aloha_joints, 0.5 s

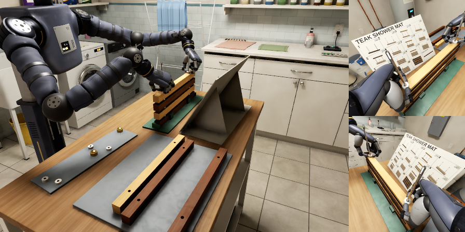R joints 45 30 -44 105 48 -72 45, 564 -58 155, -9 38 -92, 97 23 0, 7, tips 18 31 106, 18 61 108, 6 45 65, -10 43 58, -22 41 53. L joints 61 37 -48 65 91 -71 -15, 643 205 155, -23 -31 -92, -80 60 0, 6, tips 17 -32 106, 18 -61 108, 7 -45 63, -10 -43 56, -22 -42 51. Torso joints 755. Base. Camera 785 -1032 550, -15 88 -46, 99 17 -1
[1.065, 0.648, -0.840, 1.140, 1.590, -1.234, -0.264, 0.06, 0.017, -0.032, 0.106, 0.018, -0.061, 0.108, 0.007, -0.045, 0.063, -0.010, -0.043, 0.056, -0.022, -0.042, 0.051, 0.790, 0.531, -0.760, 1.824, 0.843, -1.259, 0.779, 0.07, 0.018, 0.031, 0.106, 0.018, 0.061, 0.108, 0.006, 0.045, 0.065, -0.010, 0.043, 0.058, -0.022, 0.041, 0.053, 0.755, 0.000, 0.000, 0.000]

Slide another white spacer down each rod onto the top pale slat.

[1.065, 0.648, -0.841, 1.138, 1.590, -1.235, -0.264, 0.19, 0.016, -0.022, 0.106, 0.017, -0.071, 0.107, 0.007, -0.044, 0.066, -0.010, -0.042, 0.058, -0.022, -0.041, 0.052, 0.790, 0.531, -0.759, 1.824, 0.844, -1.259, 0.779, 0.19, 0.017, 0.022, 0.107, 0.017, 0.071, 0.108, 0.006, 0.044, 0.067, -0.010, 0.043, 0.060, -0.022, 0.041, 0.055, 0.755, 0.000, 0.000, 0.000]
